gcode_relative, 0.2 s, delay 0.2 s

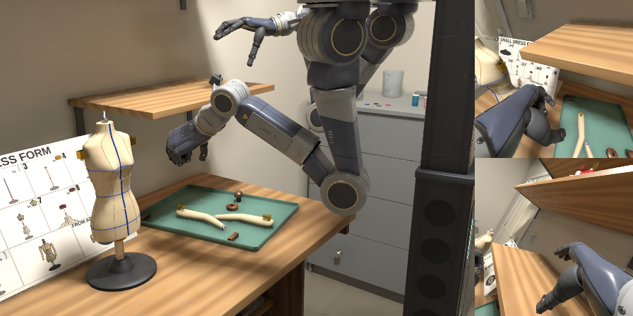R 484 -97 465, 38 55 -74, 57 49 66, 96, tips 15 -12 123, 21 106 124, 4 106 125, -13 107 122, -28 104 102. L 449 189 225, 28 -49 -82, -82 -56 5, 33, tips 15 -13 124, 15 -80 125, 6 -44 74, -10 -40 66, -21 -39 60. Base. Camera -227 1043 560, 51 -81 -30, -85 -52 -3

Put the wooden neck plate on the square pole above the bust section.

T2 G91 G1 X5.7 Y-33.7 Z-31.3 A2.2 B1.8 C-3.1 S33.2
